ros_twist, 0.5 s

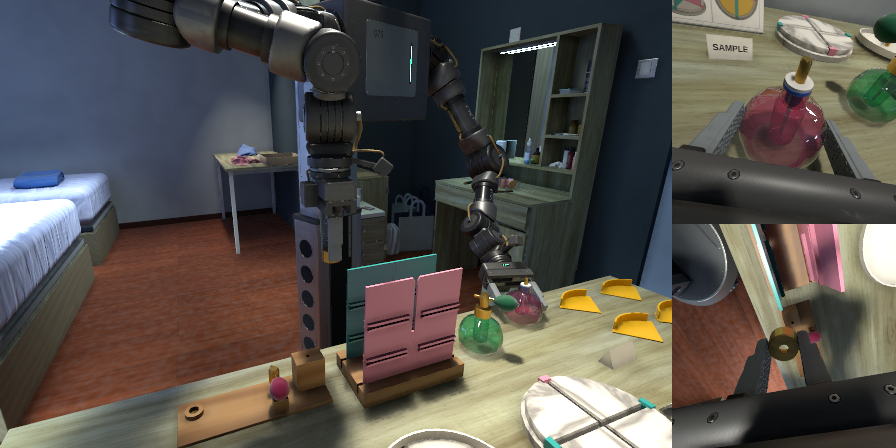R 343 -437 247, 0 0 -100, 89 -46 0, 30. L 518 -2 34, 69 -62 -37, -67 -74 0, 84. Base. Camera 749 -831 462, -68 68 -29, 71 70 -1

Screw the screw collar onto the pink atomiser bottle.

right_twist: {linear: {x: 0.079, y: 0.193, z: 0.027}, angular: {x: -0.01, y: -0.01, z: 0.61}}
right_gripper: {position: 0.020}
left_twist: {linear: {x: 0.000, y: 0.000, z: 0.000}, angular: {x: 0.00, y: 0.00, z: 0.00}}
left_gripper: {position: 0.074}
cmd_vel: {linear: {x: 0.000, y: 0.000}, angular: {z: 0.000}}
